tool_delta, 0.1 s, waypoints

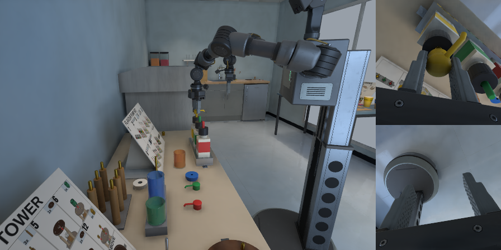R 285 186 1443, 0 100 0, 13 0 99, 64. L 48 262 1151, 0 100 0, 52 0 -85, 30. Base. Camera 486, 0 29 96, 100 1 0

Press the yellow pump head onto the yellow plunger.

R500500500500500501500 L500501502501501501491 B500500500
